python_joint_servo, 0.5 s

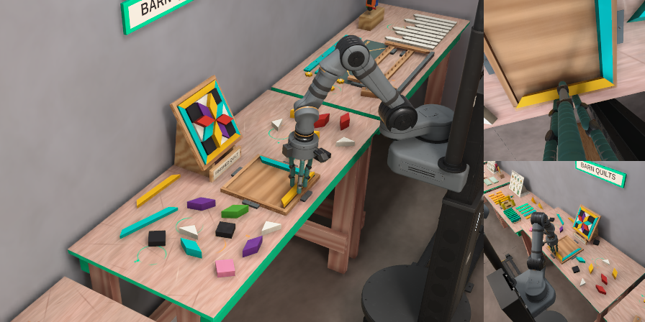R joints -54 14 31 124 -10 28 6, 400 326 40, 4 0 -100, 50 -87 2, 35. Torso joints 763. Base. Camera -409 2010 1377, 44 -71 -55, -85 -53 0
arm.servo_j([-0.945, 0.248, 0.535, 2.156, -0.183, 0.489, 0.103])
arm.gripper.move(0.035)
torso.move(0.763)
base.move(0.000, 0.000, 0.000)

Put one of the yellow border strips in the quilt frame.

arm.servo_j([-0.952, 0.252, 0.557, 2.167, -0.179, 0.450, 0.120])
arm.gripper.move(0.029)
